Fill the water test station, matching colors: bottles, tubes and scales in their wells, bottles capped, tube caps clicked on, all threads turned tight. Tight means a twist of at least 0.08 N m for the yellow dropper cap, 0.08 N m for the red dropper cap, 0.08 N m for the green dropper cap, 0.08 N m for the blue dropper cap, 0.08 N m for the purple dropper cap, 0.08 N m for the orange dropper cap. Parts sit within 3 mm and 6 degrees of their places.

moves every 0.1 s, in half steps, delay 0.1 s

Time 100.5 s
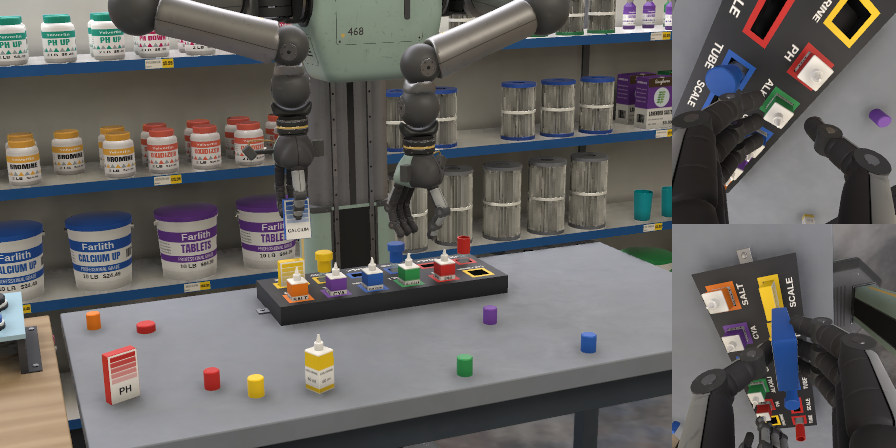C515 R479607699500600500476500597011t500485643i523514647m500514646r477514646e410511691 L537617691500600500582500443038t500528645i523473647m500473647r477473647e599518716

R626518522501488498500e647486434 L577502391499424502500
R614536520501490498500t500537475i500475487e633514457 L577506393500426500500e501496503
R578558514e593538477 L572520396500430500500e482496496
R539570505 L565536402498440499500
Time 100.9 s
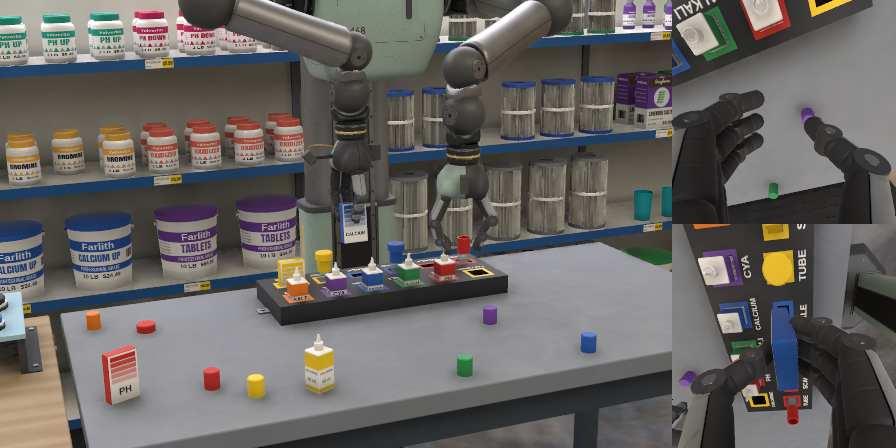C515 R505612704500600500468500595011t500485643i523514647m500514646r477514646e443509676 L554618668500600501600501497038t500528645i523473647m500473647r477473647e599519716

R513562500 L548558428499462497500
R503542497 L526572456499484497500
R501520498 L512564479
L508546490
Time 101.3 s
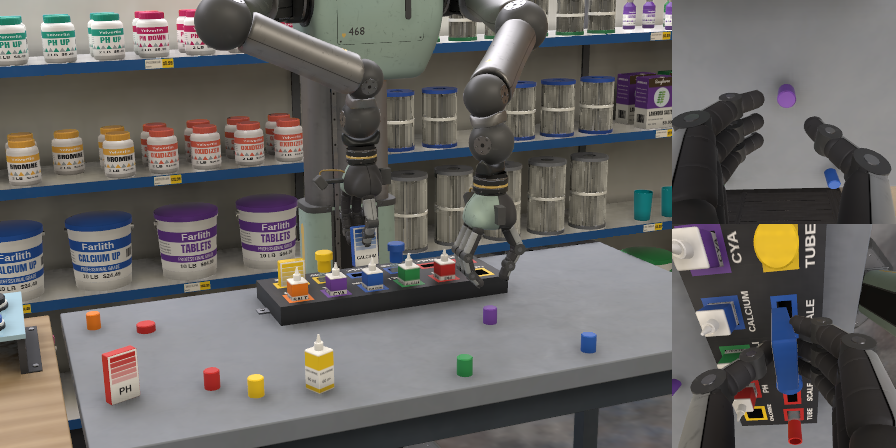C515 R508624704500600500468500595011t500485643i523514646m500514646r477514646e450518675 L563629655500600500598500521038t500528645i523473647m500473647r477473647e588526715

L506526496
L504512495
R503504497
hold
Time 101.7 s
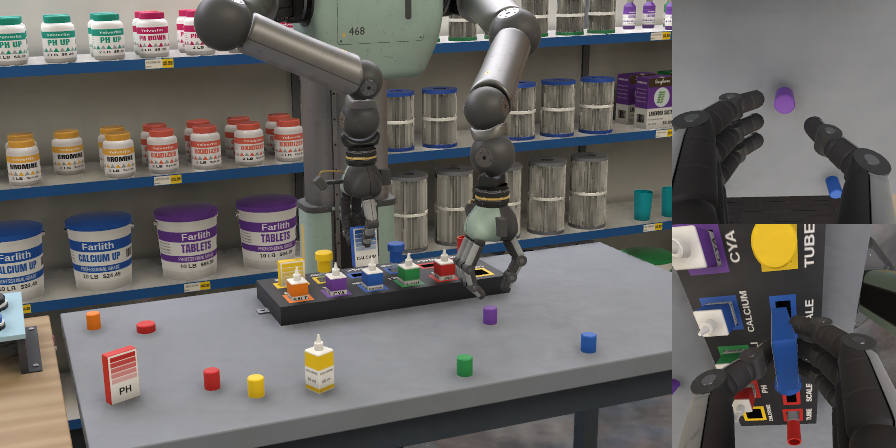C515 R508624704501600500468500595011t500485643i523514646m500514646r477514646e450518675 L563633655500600499598500521038t500528645i523473647m500473647r477473647e585530715

hold
hold
R503508499505498504500 L504516495
R503516499508498507500 L506530494
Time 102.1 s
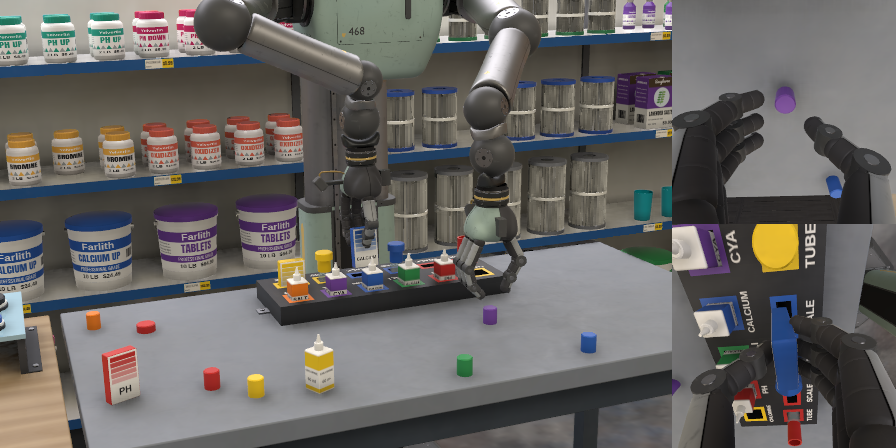C515 R508624704500600500468500595011t500485643i523514646m500514646r477514646e450518675 L563633655500600499598500521038t500528645i523473647m500473647r477473647e585530715

R503520497508500507500 L504548493
R503520497509500505500 L503558491t500499500i500502500m500502500r500502500
R503516499 L503552492t500495500i500505500m500505500r500505500
R501512498 L503536492500500500500t500492500i500508500m500508500r500509500
